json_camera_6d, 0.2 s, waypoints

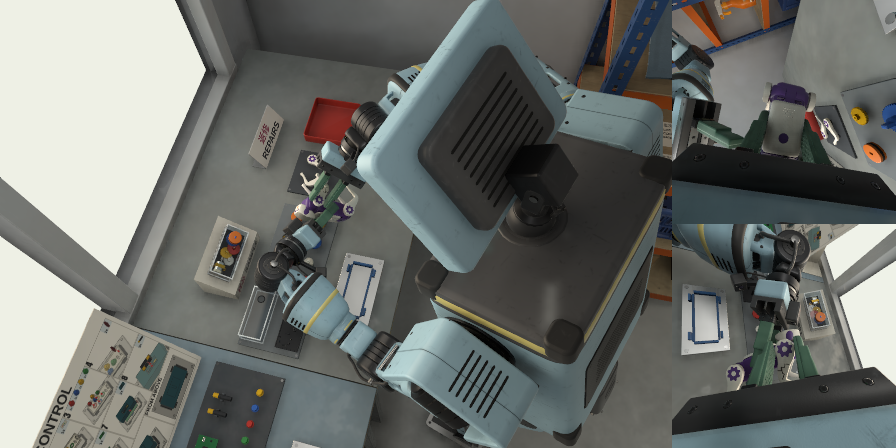R -33 -57 1371, -53 72 45, -84 -41 -35, 27. L -19 -29 1438, 58 -64 51, -47 25 85, 41. Base. Camera 1397, -10 -44 -89
{"right": {"position": [-0.033, -0.057, 1.371], "rotation": [0.069, 0.561, -0.825, -0.845, -0.406, -0.348], "gripper": 0.027}, "left": {"position": [-0.019, -0.029, 1.438], "rotation": [0.666, 0.728, 0.160, -0.472, 0.246, 0.846], "gripper": 0.041}, "base": [0.000, 0.000, 0.000]}

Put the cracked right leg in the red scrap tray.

{"right": {"position": [-0.028, -0.066, 1.364], "rotation": [0.027, 0.560, -0.828, -0.857, -0.413, -0.307], "gripper": 0.000}, "left": {"position": [-0.020, -0.028, 1.438], "rotation": [0.666, 0.728, 0.160, -0.472, 0.246, 0.846], "gripper": 0.032}, "base": [0.000, 0.000, 0.000]}
